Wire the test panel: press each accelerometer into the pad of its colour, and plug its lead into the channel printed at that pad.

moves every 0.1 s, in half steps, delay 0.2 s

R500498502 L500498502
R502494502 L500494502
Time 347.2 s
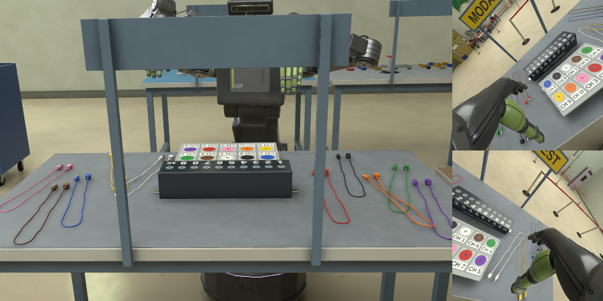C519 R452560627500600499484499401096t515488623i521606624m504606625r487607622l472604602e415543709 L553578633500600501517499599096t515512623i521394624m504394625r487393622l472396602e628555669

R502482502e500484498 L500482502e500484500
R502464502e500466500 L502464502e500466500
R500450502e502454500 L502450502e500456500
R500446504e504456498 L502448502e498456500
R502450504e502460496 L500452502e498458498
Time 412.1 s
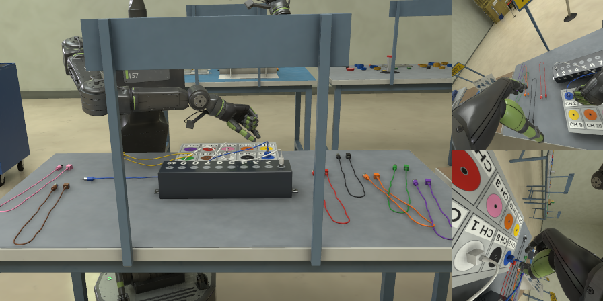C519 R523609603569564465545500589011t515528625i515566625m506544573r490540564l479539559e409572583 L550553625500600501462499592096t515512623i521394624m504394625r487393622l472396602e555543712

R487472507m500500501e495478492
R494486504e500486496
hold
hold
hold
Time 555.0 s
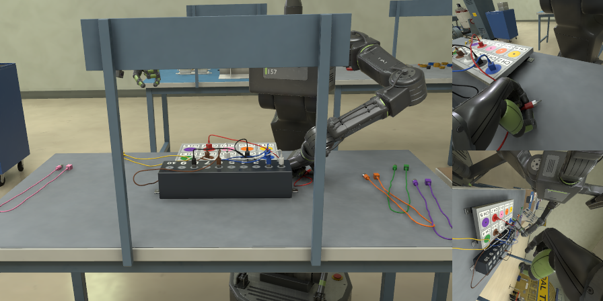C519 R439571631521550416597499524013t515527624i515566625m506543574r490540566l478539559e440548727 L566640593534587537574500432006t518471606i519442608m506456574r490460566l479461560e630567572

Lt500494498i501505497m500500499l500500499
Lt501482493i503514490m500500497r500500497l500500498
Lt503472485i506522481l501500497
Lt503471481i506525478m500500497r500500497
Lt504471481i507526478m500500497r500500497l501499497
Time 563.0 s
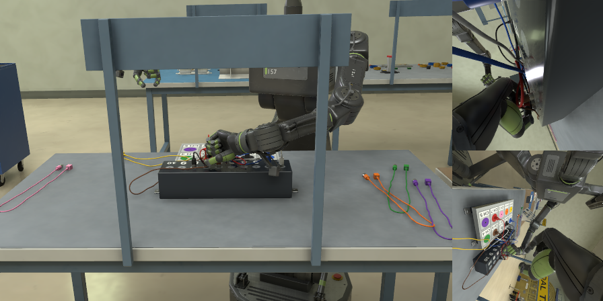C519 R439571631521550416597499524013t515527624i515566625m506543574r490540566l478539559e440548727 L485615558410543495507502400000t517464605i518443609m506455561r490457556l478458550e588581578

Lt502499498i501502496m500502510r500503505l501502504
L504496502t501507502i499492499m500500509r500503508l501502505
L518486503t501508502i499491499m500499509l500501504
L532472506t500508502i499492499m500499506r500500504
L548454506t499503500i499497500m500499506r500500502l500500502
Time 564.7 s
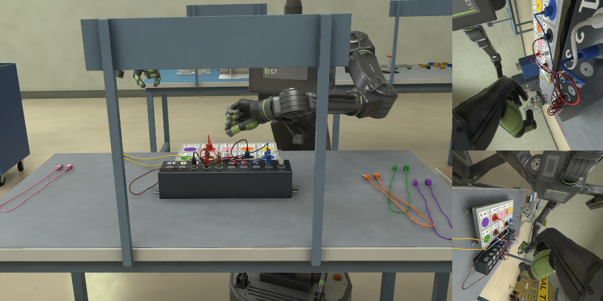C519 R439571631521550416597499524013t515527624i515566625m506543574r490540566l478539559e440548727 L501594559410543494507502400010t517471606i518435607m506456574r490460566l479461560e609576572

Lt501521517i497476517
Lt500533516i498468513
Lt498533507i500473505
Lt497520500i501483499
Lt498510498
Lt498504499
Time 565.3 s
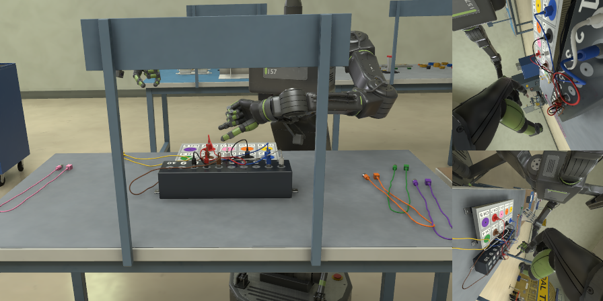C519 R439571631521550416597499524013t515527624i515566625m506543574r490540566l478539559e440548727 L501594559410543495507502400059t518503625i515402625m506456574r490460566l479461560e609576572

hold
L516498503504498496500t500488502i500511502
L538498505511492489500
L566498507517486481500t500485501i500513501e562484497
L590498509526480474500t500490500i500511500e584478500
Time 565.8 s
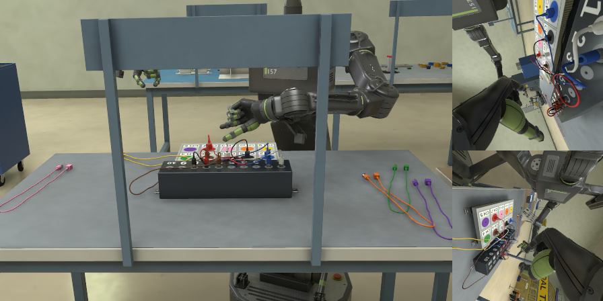C519 R439571631521550416597499524013t515527624i515566625m506543574r490540566l478539559e440548727 L502594560411545495508503400068t515510624i515397625m506456574r490460566l479461560e610575572

L606498508532478468500t500491500i500511500e592476507
L612500508535476467500t500490500i500511500e591474513
L612500510535476467500t500490500i500511500e589470519
L612500510537476465500t500491500i500511500e584468524
L612502508537476465500t500492500i500512500e578468528
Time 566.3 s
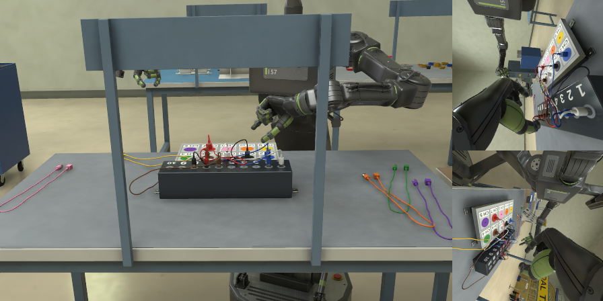C519 R439571631521550416597499524013t515527624i515566625m506543574r490540566l478539559e440548727 L526595561426567493529522407040t515491625i515417626m506456574r490460566l479461560e633570573

L614502507537476465500t500491500i500511500e574470532
L614502507535476465500t500490500i500506500e570472535
L612502508535476465500t500495499i500507499e563470537
L612504506535476465500t501478493i503524492m500500498r500500498l500500498
L612504506535476465500t500493498i500508498m500500499r500500499l500500499
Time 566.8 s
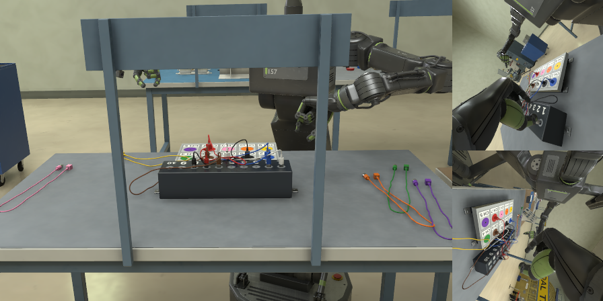C519 R439571631521550416597499524013t515527624i515566625m506543574r490540566l478539559e440548727 L560597564455589506562536430016t515476625i516433626m506456574r490460566l479461560e655562581

L612506506535476465500t502481494i503516494m500500498r500500498l500500498
L612506506537474465500t499508503i498486504m500500501r500500501l500500501
L606514504537474465500t499509503
L596528503535476465500
L584550504535476465500
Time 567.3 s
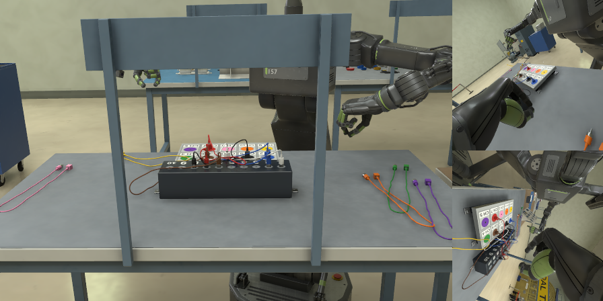C519 R439571631521550416597499524013t515527624i515566625m506543574r490540566l478539559e440548727 L591599567481593530587530460000t516464622i517444623m506456573r490460565l479461559e669555592

L570572501535476465500
L554586500533478466500
L544588499530480468500
L532578500524484476500e481518483
L516558501511492487500
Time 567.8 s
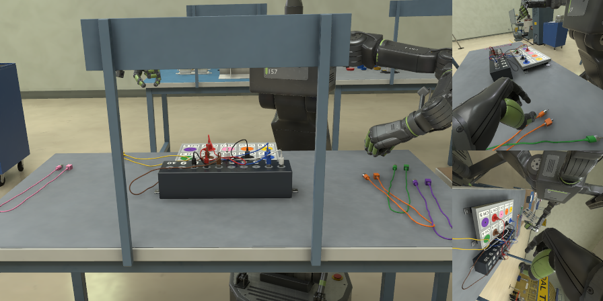C519 R439571631521550416597500524013t515527624i515566625m506543574r490540566l478539559e440548727 L612616568500582557599508488011t515472624i515436625m506456574r490460566l479461559e671557595

L506532500502498494500
L504512502
hold
L500498502
hold
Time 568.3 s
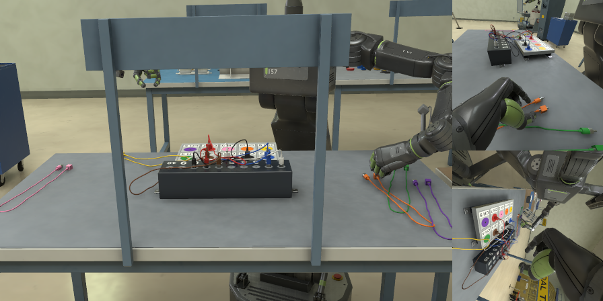C519 R439571631521550416597500524013t515527624i515566625m506543574r490540566l478539559e440548727 L615627568504576564600500494011t515472624i515436625m506456574r490460566l479461559e668560592

hold
hold
L498498502
hold
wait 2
L504510520
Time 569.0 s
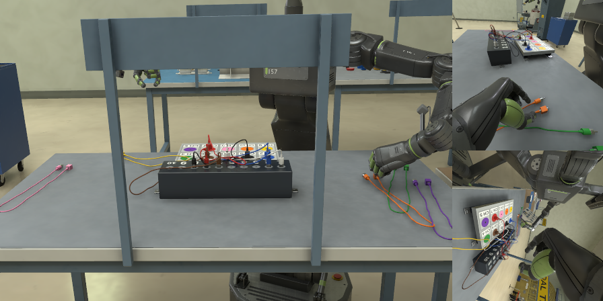C519 R439571631521550416597499524013t515527624i515566625m506543574r490540566l478539559e440548727 L615627568505577564600500493011t515472624i515436625m506456574r490460566l479461559e668560592

L507524541
L508534547500498500500
L505534540
L504530526
L501524510
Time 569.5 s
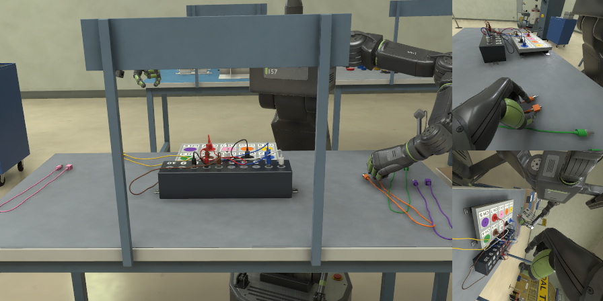C519 R439571631521550416597499524013t515527624i515566625m506543574r490540566l478539559e440548727 L616632575504576564600500494011t515472624i515436625m506456574r490460566l479461559e670560595

L500512502
hold
L502504502i499498500
Lt498499500
Lt498494500i499503500
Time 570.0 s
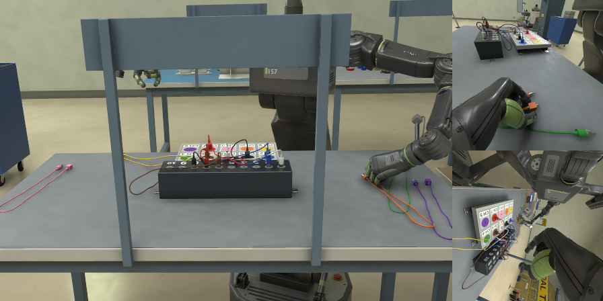C519 R439571631521550416597499524013t515527624i515566625m506543574r490540566l478539559e440548727 L616636578504576564600500494011t516473624i516436625m506456574r490460566l479461559e670561596

L502502502i500503500
L502498502i500504500
Lt499493499i501505500
Lt499494499i500505500
Lt499494499i500505500
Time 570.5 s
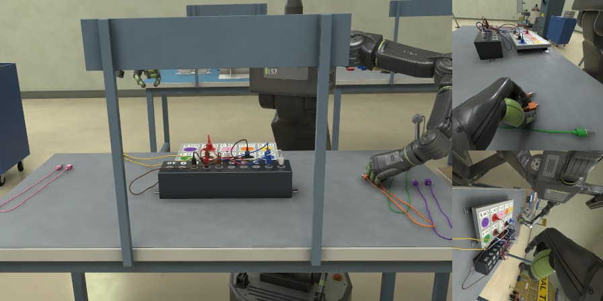C519 R439571631521550416597499524013t515527624i515566625m506543574r490540566l478539559e440548727 L616636578504576564600500494006t516469625i516439625m506456574r490460566l479461559e671561596

Lt499495498i500505498
Lt500486495i502513495m500500498r500500498l500500498
Lt502479492i504520491m500500497r500500497
Lt501486496i502512496m500500497l501500497
Lt500490497i501509497m500500497r500500497
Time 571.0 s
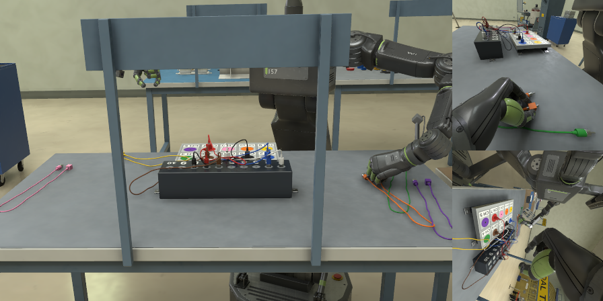C519 R439571631521550416597500524013t515527624i515566625m506543574r490540566l478539559e440548727 L616636578504576564600500494002t516466624i516441625m506456573r490460565l479461558e671561596

L500484502m500500497r500500497l501499498
L498460504498502502500m500500497r500500497l500500498
L487432509491508509500t501490497m500500497r500500497l500500498
L471410518480518521500
L458396527474526528500m500500497r500499497l500499498
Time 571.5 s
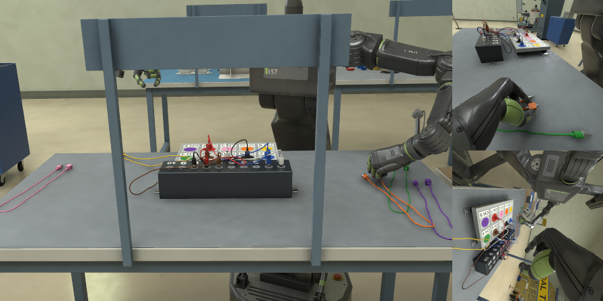C519 R439571630521550416597499524013t515527624i515566625m506543574r490540566l478539559e440548727 L615631578504577563600501493002t515466624i516441625m506456568r490460561l479460555e672560597

L454388531470528530500t502489497i502511496m500500497l500499498
L445392534470530532500t502486496i503514495m500500497
L437404537469532534500t502484495i503516494m500500497r499499499l500499498
L425422542467532534500t502481493i503518493m500499498r499499499
L412440548467532536500t502479492i503520491l500499499
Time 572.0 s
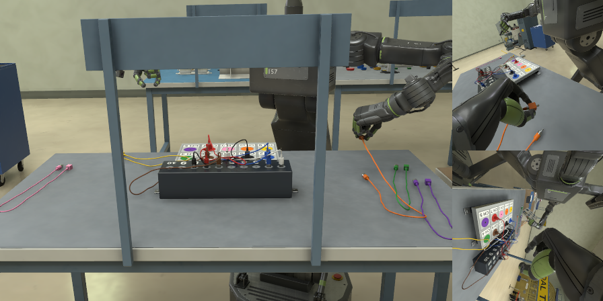C519 R439571631521550416597500524013t515527624i515566625m506543574r490540566l478539559e440548727 L602604584494591541592521466002t516466624i517441625m507456564r491459558l479460552e678551604

L404462551469530534500t502477491i503522490r500499499
L398482554469530534500r500498499e471512458
L393494556469530534500t503478491e456516447
L391498556469530534500t505478491i499522490e446524440
L391500556470528532500e431528435
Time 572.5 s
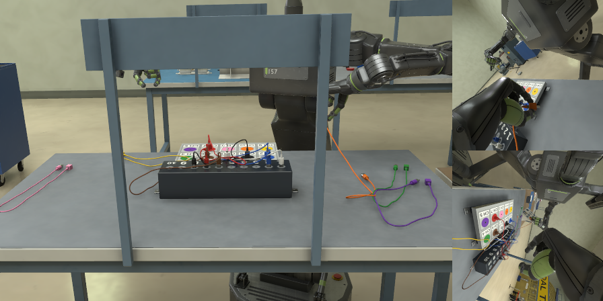C519 R439571631521550416597500524013t515527624i515566625m506543574r490540566l478539559e440548727 L579592595476595518571530436001t514465624i521442625m507455563r490458556l478458551e674552598

L391502556470528532500t507478492e421532434
L389502556469528534500e403532434
L389502556469528534500e394528438
L392504554467530534500e386526445
L394506554467530534500e379526457
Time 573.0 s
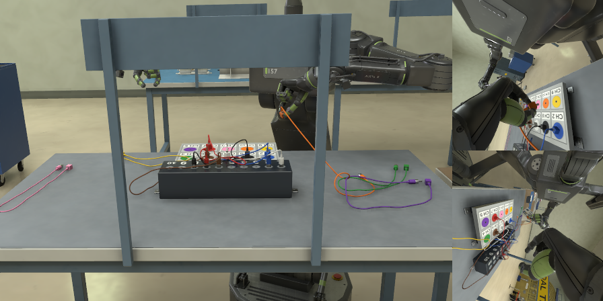C519 R439571631521550416597500524013t515527624i515566625m506543574r490540566l478539559e440548727 L548592610451587502541525412002t518466624i516442625m507455563r490457556l478458551e653560580

L412526546470528532500t500477491i504521491e398534476
L442560530472526530500e436550497
L471574514478520524500e471552510
R506496500 L490564505487510513500
L500538502496504506500
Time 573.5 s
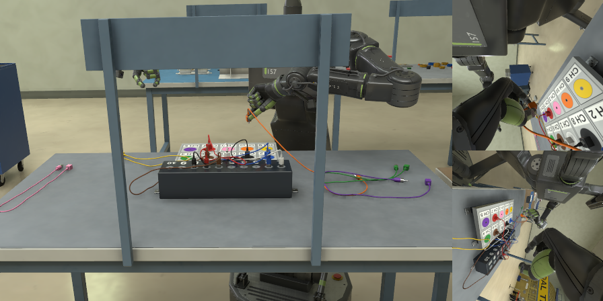C519 R439571631521550416597499524013t515527624i515566625m506543574r490540566l478539559e440548727 L521600622426567496508503400002t519465624i516442625m507455563r490457556l478458551e627569571

L502516500t498484494i502515494
Lt497491497i501509497
hold
Lt499491497
hold
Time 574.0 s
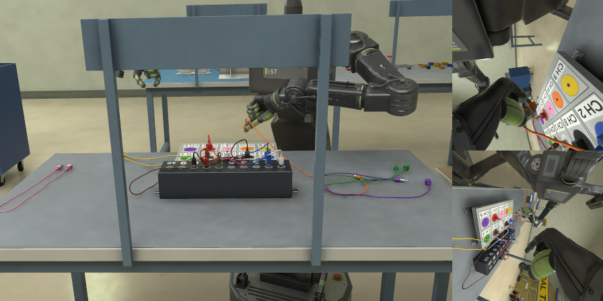C519 R439571631521550416597499524013t515527624i515566625m506543574r490540566l478539559e440548727 L520607623423563496505500400003t517466624i516441625m507455563r490457556l478458551e626574573

hold
L506498500
hold
hold
L504498500
hold
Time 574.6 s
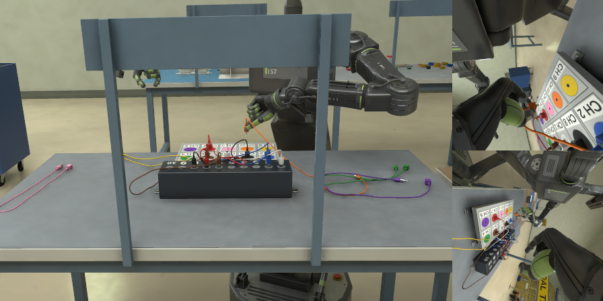C519 R439571631521550416597499524013t515527624i515566625m506543574r490540566l478539559e440548727 L521607623423563496505500400003t516466624i516441625m507455563r490457556l478458551e627574573

L502502500
L504514502
L506526502502500500500
L506538500
L504542500
L504536500
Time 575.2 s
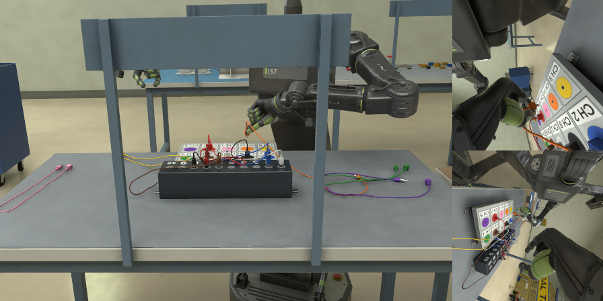C519 R439571631521550416597499524013t515527624i515566625m506543574r490540566l478539559e440548727 L521611623423564497505501400003t516466624i516441625m507455563r490457556l478458551e627576574

L502526500
L502516500500500500500
L502512502
L502510500
L502508500
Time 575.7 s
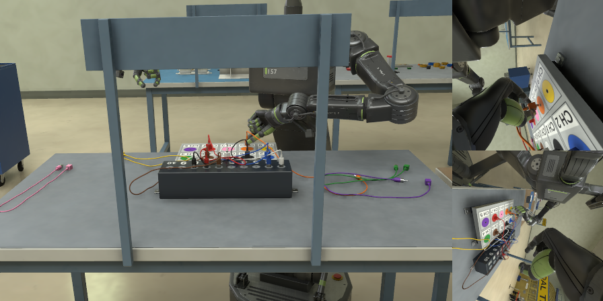C519 R439571631521550416597499524013t515527624i515566625m506543574r490540566l478539559e440548727 L521619623423564497505501400003t516466624i516441625m507455563r490457556l478458551e628581576

L504504500
hold
hold
hold
L502500502
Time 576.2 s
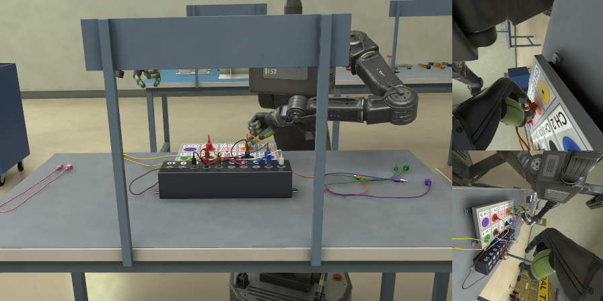C519 R439571631521550416597499524013t515527624i515566625m506543574r490540566l478539559e440548727 L521621623423564497505501400003t516466624i516441625m507455563r490457556l478458551e628582577

L502502500
L502504500
L504504500
L504504500
hold
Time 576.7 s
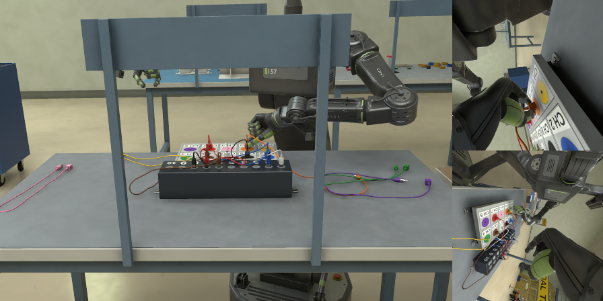C519 R439571631521550416597499524013t515527624i515566625m506543574r490540566l478539559e440548727 L521622623423564497505501400003t516466624i516441625m507455563r490457556l478458551e628582577

Lt501488496i502513495
Lt502486495i503515494
Lt502483494i503518493
L502500500t501492497i501509497
L502498502t500501500i500499500
L502496502t500502500i500497500
L502494500t500504500i500496500
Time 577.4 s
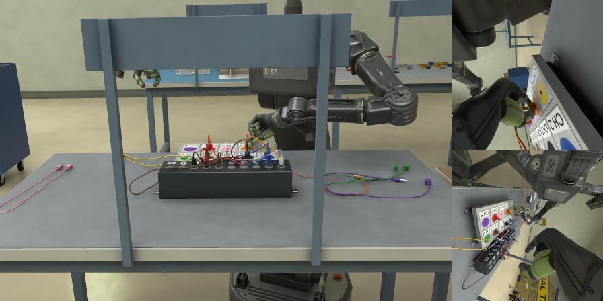C519 R439571631521550416597499524013t515527624i515566625m506543574r490540566l478539559e440548727 L521622623423564497505502400003t515466624i516441625m507455563r490457556l478458551e628583577

L502492500t500505500i499495500m500500502r500501502l500501501
L504486502m500502506r500500504l501503503
L504482504498500500500m500501504r500501504l500502505
L502480502i500499500m500501507r500502506l500501503
L502484502498500500500r500502505l500500502
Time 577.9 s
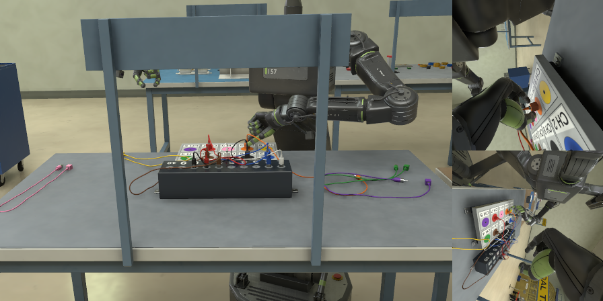C519 R439571631521550416597499524013t515527624i515566625m506543574r490540566l478539559e440548727 L521620623423564497505501400011t515472624i515435625m507456566r490457559l479460553e628582577

L502490502m500499504r500501504l501500502
Lm499500502
Lm499500502r500500502
Ll500500502
L502500500t500496500i500504500m500500502l500500503e498494496
hold
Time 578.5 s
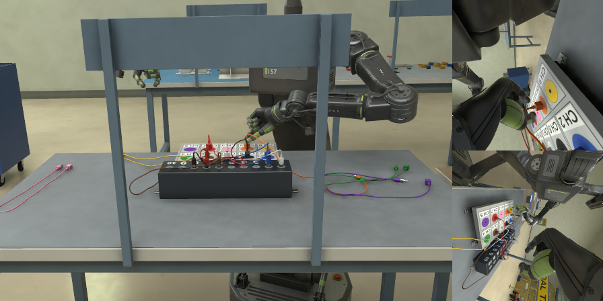C519 R439571631521550416597499524013t515527624i515566625m506543574r490540566l478539559e440548727 L521618623423564496505500400012t515472624i515434625m506457573r490459565l479461557e628580576

L502500500i500504500
L502500500t500497500i500504500
L504502500t500497500i501504500
Li501505500
L502502500t500497500i501505500
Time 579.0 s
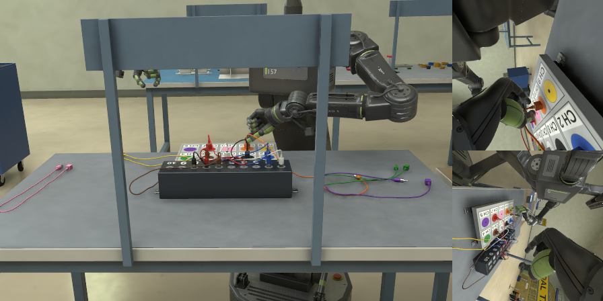C519 R439571631521550416597499524013t515527624i515566625m506543574r490540566l478539559e440548727 L521618623423564496505500400005t515468624i515439625m506457574r490460566l479461560e627580575

L502502500t500497500i500504500
L502504500t500497500i500505500
L502506500t499497500i500505500
L504510500t500498500i500503499
L502514498t502490497i502510496m500500498r500500498l500500498
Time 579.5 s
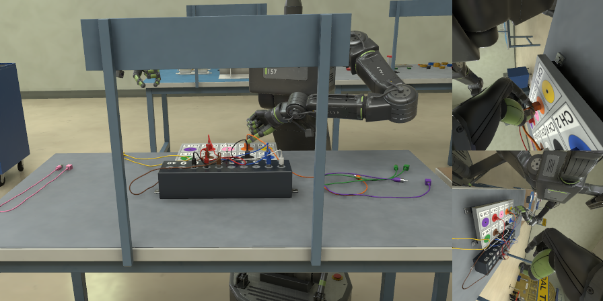C519 R439571631521550416597499524013t515527624i515566625m506543574r490540566l478539559e440548727 L521619623423564496505500400000t515464624i516444626m506457574r490460566l479461560e628580576

L502518496t503482493i503518491m500500497r500500497
L502522496t504479491i505522489m500500497l501500497
L502522494i504522490m500500497r500500497l501499497
Lt503479492i504522490m500500497r500500497
Lm500500497l501500498
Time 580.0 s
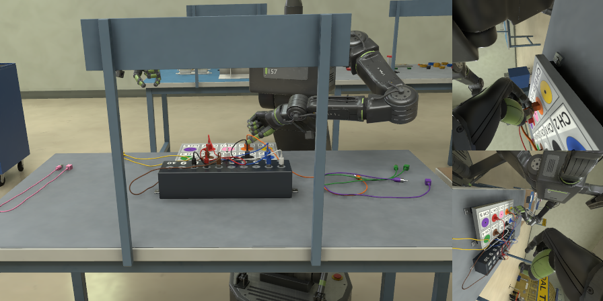C519 R439571631521550416597500524013t515527624i515566625m506543574r490540566l478539559e440548727 L521620623422562496505500400000t514462623i516446625m506456571r490460563l479461557e628581576

Lt504480492m500500497r500500497l500500498
hold
L502514496t502490497i502512496m500500499r500500499
L502504496t500501500i500501500m500500501r500500502l500500501
L502500496t500502500i500498500r500500502
Lt500504500i500496500
